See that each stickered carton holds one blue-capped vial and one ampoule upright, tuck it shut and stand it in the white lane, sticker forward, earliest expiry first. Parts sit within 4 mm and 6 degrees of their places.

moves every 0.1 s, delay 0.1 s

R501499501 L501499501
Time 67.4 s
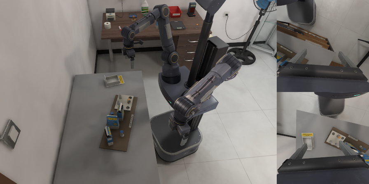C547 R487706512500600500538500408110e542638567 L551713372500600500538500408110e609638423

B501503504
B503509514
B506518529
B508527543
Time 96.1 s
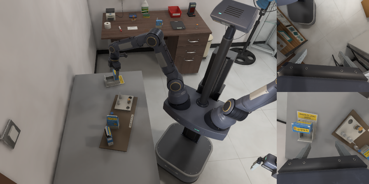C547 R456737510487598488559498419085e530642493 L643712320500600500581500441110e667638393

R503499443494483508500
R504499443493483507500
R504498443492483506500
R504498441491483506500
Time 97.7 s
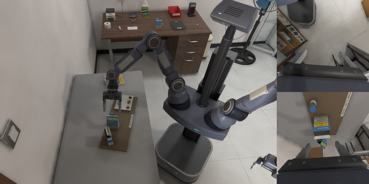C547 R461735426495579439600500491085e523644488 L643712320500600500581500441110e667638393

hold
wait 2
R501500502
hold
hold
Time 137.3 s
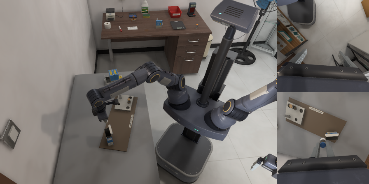C547 R454725401504598520532518407020e517664430 L644712320500600500581500441110e668638393

R500508494
hold
hold
R501507502499499501500
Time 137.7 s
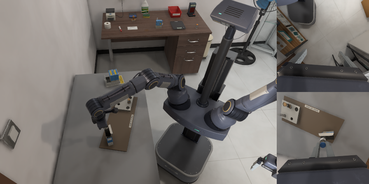C547 R454728398504598521532519407020e516666429 L644712320500600500581500441110e668638393

R501516503499499502500
R502522503
R502525503500500501500
R502526503500500502500
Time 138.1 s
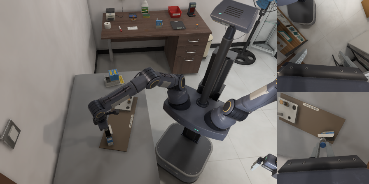C547 R454736398502598521532519407020e517665429 L644712320500600500581500441110e668638393

R501526503500500503500
R501525503500499503500
R502524503501499502500
R502520502e502506492
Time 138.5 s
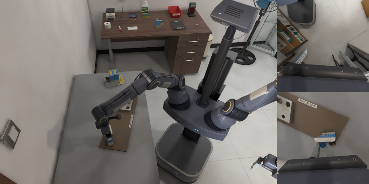C547 R454747399498598521532521408020e518666427 L644712320500600500581500441110e668638393

R501516502500500501500
R501513501499500501500
R500512502499500501510
R500507501500500501503
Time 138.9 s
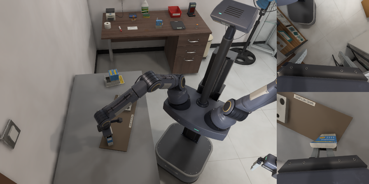C547 R455754399497598521532521408020e518667425 L644713320500600500581500441110e668638393

hold
hold
hold
hold
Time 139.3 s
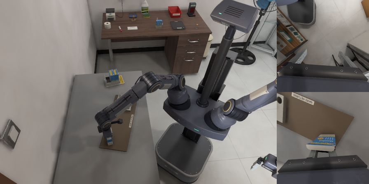C547 R455755400496598522532522408025e518668425 L644713320500600500581500441110e668638393

hold
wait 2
R501486498499500500500
R502471495498500499500
R503458495493500496500
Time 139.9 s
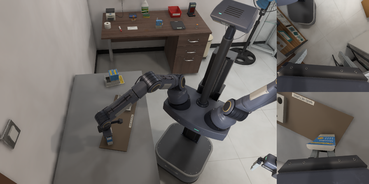C547 R455752399497598521532521407023e519666426 L644713320500600500581500441110e668638393

R502455496489500494500
R501470499492500496500
R501489500497500498500
R501499500
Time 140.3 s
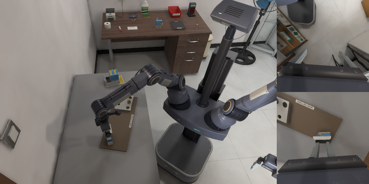C547 R455737397502599510533509406023e518661432 L644712320500600500581500441110e668638393

hold
R501499505499501500506
R503496523499503500500
R506493542499506500500
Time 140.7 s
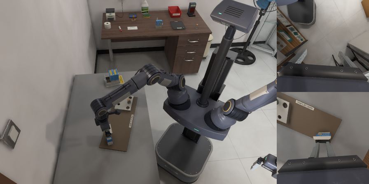C547 R456737398503600509532508405023e519659435 L644713320500600500581500441110e668638393

R507493552498508500500
R507497554498509500500
R507502553499508500500
R507506554499508500500
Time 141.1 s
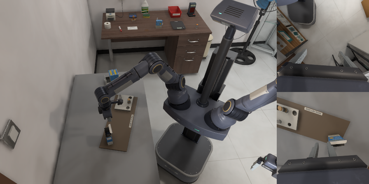C547 R458735417504600507522506403029e522650445 L644712320500600500581500441110e668638393

R507507553499508500500
R507507553499508500500e507490524
R507508554499508500500
R507508552499508500500
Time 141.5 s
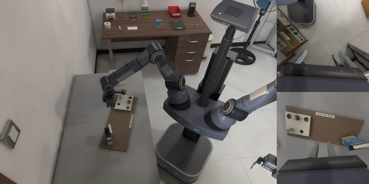C547 R462739442504600504509504400029e526643460 L644713320500600500581500441110e668639393

R507508553499509500500
R507508554499509500500
R507508553499508501500
R507508552499508501500
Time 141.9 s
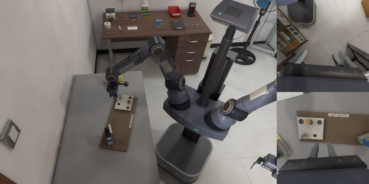C547 R465743464504600502496502400029e528641471 L644712320500600500581500441110e667639393

R507508554498508500500
R506507549498507500500
R505504531499505501500
R502501512
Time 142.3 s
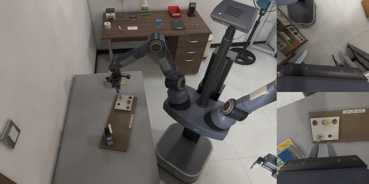C547 R467746485504600499485499401029e528641477 L643712320500600500581500441110e667639393

R501499501501500500500
hold
hold
R501511501
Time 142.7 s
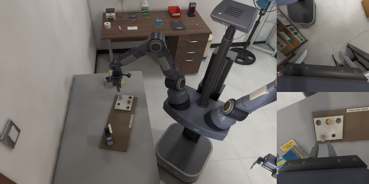C547 R468746486503600499485500401029e528641477 L643712320500600500581500441110e667639393

R501522501
R500524500
R500518500
R501508501
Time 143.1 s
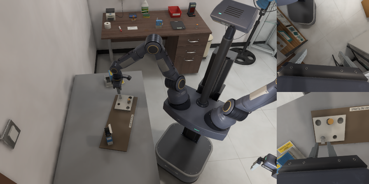C547 R468754486504600500485500401029e523643474 L643712320500600500581500441110e667639393

R501502501
hold
R501499500500500500481
R501499501
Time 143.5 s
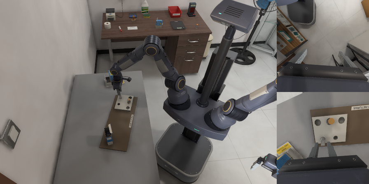C547 R468756486504600500485500401029e522644474 L643712320500600500581500441110e667639393

hold
hold
hold
hold
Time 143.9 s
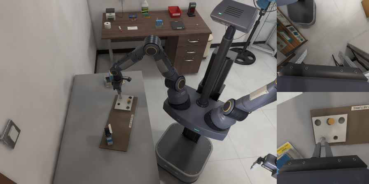C547 R468756486504600500485500401014e522644474 L643712320500600500581500441110e667639393

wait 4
R501499500
hold
hold
hold
R500488496499499500500
R499476488499498500500
